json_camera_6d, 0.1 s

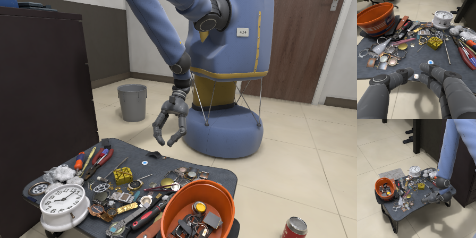R -48 82 768, -25 91 -31, -94 -16 30, 12, tips 0 -18 176, 15 17 178, -15 17 178. Camera 717, 3 -91 -40
{"arm": {"position": [-0.048, 0.082, 0.768], "rotation": [-0.225, -0.372, -0.901, -0.941, -0.158, 0.300], "gripper": 0.012, "thumb": [0.000, -0.018, 0.176], "index": [0.015, 0.017, 0.178], "middle": [-0.015, 0.017, 0.178]}}

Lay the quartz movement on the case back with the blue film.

{"arm": {"position": [-0.048, 0.084, 0.770], "rotation": [-0.225, -0.371, -0.901, -0.941, -0.158, 0.300], "gripper": 0.013, "thumb": [0.000, -0.019, 0.176], "index": [0.015, 0.017, 0.178], "middle": [-0.015, 0.017, 0.178]}}
